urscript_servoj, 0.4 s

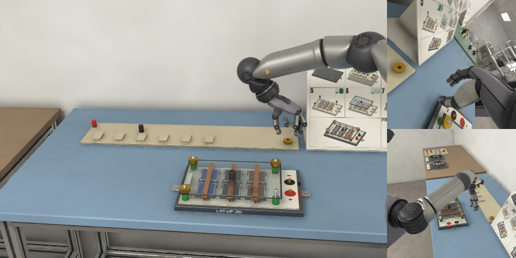R joints 106 19 46 55 118 108 -13, 530 -213 107, -2 -1 -100, -81 -59 2, 33, tips 13 16 104, 20 62 105, 6 62 105, -8 34 55. Torso joints 793. Base. Camera -166 706 694, 68 -57 -45, -66 -75 -5
servoj([1.8548, 0.3348, 0.8100, 0.9554, 2.0578, 1.8849, -0.2283])
rq_move(150)
set_thumb([0.013, 0.016, 0.104])
set_index([0.020, 0.062, 0.105])
set_middle([0.006, 0.062, 0.105])
set_ring([-0.008, 0.034, 0.055])
set_torso([0.793])
set_base([0.000, 0.000, 0.0000])

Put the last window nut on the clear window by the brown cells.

servoj([1.9985, 0.4624, 0.7286, 1.2967, 1.6742, 1.5865, -0.7711])
rq_move(151)
set_thumb([0.013, 0.016, 0.105])
set_base([0.000, 0.000, -0.0003])
